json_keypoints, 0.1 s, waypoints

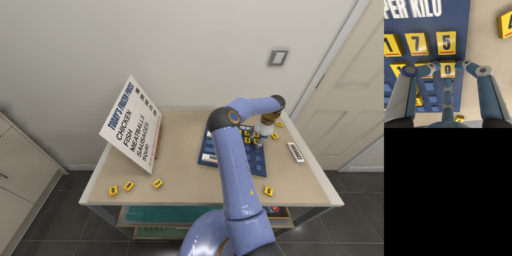R 561 -187 35, 2 0 -100, -70 -72 -2, 30, tips 0 -24 146, 20 11 145, -19 11 145. Base. Camera 21 152 681, 70 1 -71, 1 -100 0
{"arm": {"points": [558.5, -187.0, 155.2, 578.9, -169.1, 35.6, 543.7, -205.1, 34.8], "thumb": [0.0, -24.4, 145.7], "index": [20.3, 11.3, 145.5], "middle": [-19.2, 10.6, 145.4]}, "base": [0.0, 0.0, 0.000]}

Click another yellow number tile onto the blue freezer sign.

{"arm": {"points": [559.0, -187.0, 154.0, 580.2, -167.8, 34.5, 542.8, -206.2, 33.7], "thumb": [0.0, -25.9, 145.7], "index": [21.2, 11.6, 145.2], "middle": [-20.3, 11.0, 145.3]}, "base": [0.0, 0.1, 0.000]}
